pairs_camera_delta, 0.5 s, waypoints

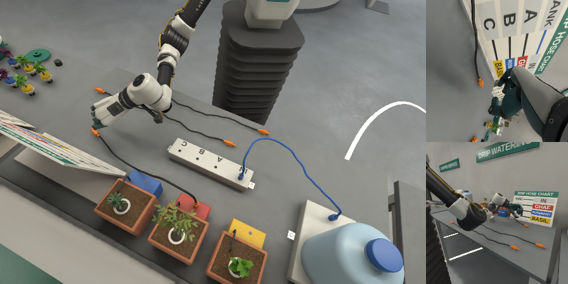R -383 -85 731, -67 -1 74, -56 66 -50, 16, tips 17 25 107, 17 69 108, 7 43 74, -10 40 66, -21 40 59. Base. Camera 681, 9 -55 -83

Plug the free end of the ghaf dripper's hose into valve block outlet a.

position x=-41 y=+29 z=-1 rotation rx=+2.3 ry=+0.3 rz=+7.3 grip=+1 thumb thumb_x=+0 thumb_y=+0 thumb_z=+0 index index_x=+0 index_y=+1 index_z=+0 middle middle_x=+0 middle_y=+0 middle_z=+0 ring ring_x=+0 ring_y=+0 ring_z=+0 little little_x=+0 little_y=+0 little_z=-1 | base forward=+0 left=+0 turn_left=+0.0
